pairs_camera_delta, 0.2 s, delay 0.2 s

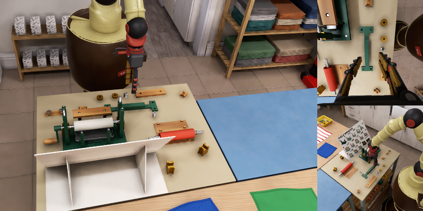R -114 -91 1396, -12 73 67, -27 -67 69, 57. Base. Camera 1017, 11 -73 -68

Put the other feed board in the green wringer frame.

position x=+62 y=-14 z=+86 rotation rx=+0.5 ry=-0.2 rz=-0.5 | base forward=+0 left=+0 turn_left=+0.0
